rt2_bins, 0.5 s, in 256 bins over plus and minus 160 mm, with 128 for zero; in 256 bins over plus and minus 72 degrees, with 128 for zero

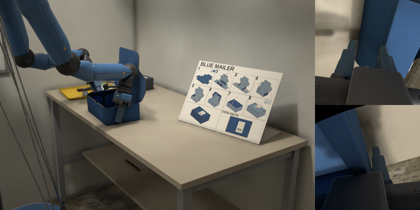R 448 -115 24, -34 -10 -93, 0 -99 11, 19. L 471 176 82, 14 -61 -78, 0 -79 61, 40. Base. Camera -155 -1582 574, 46 84 -29, 87 -49 0

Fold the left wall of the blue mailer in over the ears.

0 128 128 128 128 128 128 211 128 98 137 129 128 128 147 128 128 128
